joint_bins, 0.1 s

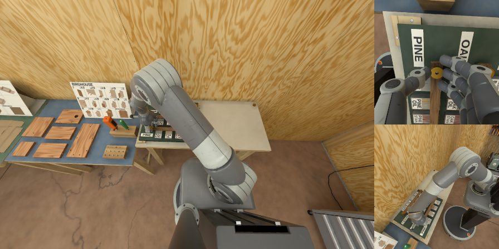R joints -50 48 -3 96 -8 42 36, 449 426 73, 0 0 -100, 100 -3 0, 21, tips 0 -23 176, 30 14 177, 0 22 178, -30 14 177. Torso joints 867. Base. Camera 7 158 879, 50 1 -87, 1 -100 0

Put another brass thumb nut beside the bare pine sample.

128 128 128 128 128 128 128 32 128 121 130 128 130 128 128 138 131 128 130 128 128 128 128 128
